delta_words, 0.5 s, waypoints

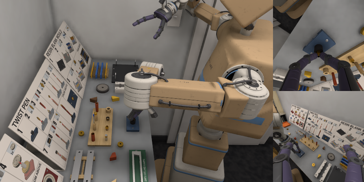R 70 402 961, -71 45 -55, -63 -4 78, 126, tips 0 -74 146, 0 74 147. L 40 730 722, -24 95 22, -66 0 -75, 3, tips 0 11 146, 0 -9 146. Base. Camera 784, 5 62 78, 100 -7 0

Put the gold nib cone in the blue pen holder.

R left 1 tipaway 0 L left 1 down 2 near 1 tipaway 0 open 8t500504500i500495500 B500500500
